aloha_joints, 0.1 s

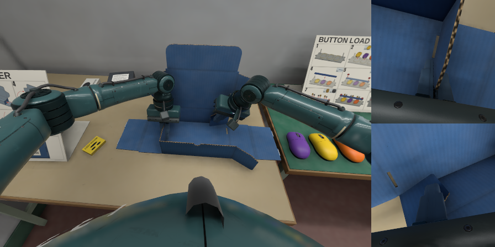R joints 64 33 -75 90 67 -63 54, 545 -79 62, 29 35 -89, -6 93 35, 0. L joints 72 21 -87 68 87 -91 47, 485 115 17, -27 0 -96, 0 100 0, 3. Torso joints 369. Base. Head 5 48. Camera 104 6 515, 67 5 -74, 8 -100 0
[1.251, 0.362, -1.522, 1.182, 1.525, -1.590, 0.814, 0.02, 1.124, 0.583, -1.314, 1.574, 1.170, -1.098, 0.946, 0.00, 0.369, 0.000, 0.000, 0.000, 0.080, 0.840]

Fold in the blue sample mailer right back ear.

[1.227, 0.339, -1.532, 1.128, 1.526, -1.576, 0.782, 0.04, 1.128, 0.565, -1.312, 1.544, 1.172, -1.092, 0.931, 0.00, 0.367, 0.000, 0.000, 0.000, 0.078, 0.839]
